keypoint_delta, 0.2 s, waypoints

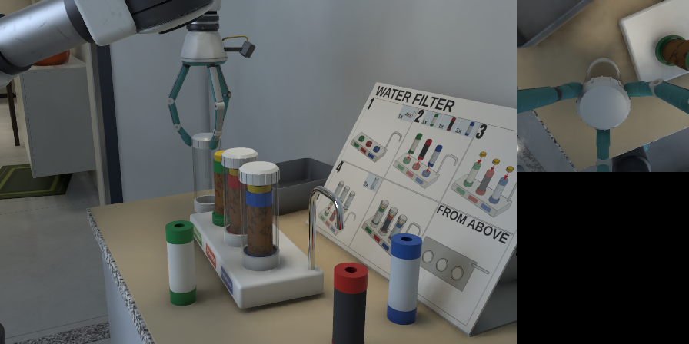R -102 247 1035, -1 100 0, -53 -1 -85, 49, tips 0 -30 199, 26 17 199, -27 16 199. Base. Camera 409, 0 29 96, 100 1 0

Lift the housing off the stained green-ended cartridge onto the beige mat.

R499520499493500488508500514t500511498i483490495m516492496 B500500500
